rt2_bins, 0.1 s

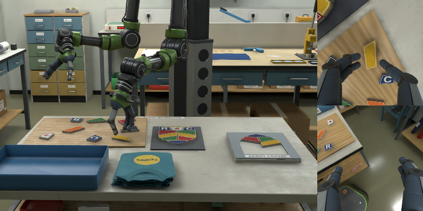R 543 -150 998, 54 36 -76, 52 -85 -2, 126, tips 0 -75 146, 12 74 147, -12 74 147. L 482 455 902, 0 0 -100, 92 38 0, 43, tips 0 31 146, 12 -30 146, -12 -30 146. Base. Camera 1111 1886 1435, -46 -84 -27, -87 48 0

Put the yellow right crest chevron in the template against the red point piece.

0 128 128 128 128 128 128 0 128 128 128 128 128 128 128 128 128 128 128 128 128 128 128 167 128 128 128 128 128 128 128 128 128 128 128 128
